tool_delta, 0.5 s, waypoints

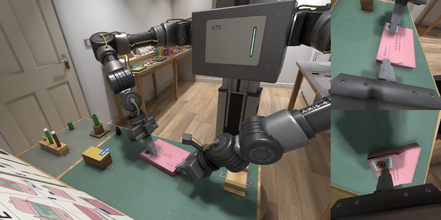R -82 426 486, 32 91 -26, 62 1 79, 0. L 14 435 406, -58 68 45, 62 0 79, 0. Camera 1265, -4 46 89, 100 8 0

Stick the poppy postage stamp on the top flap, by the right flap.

R499500497499498500501 L500499493499501500500
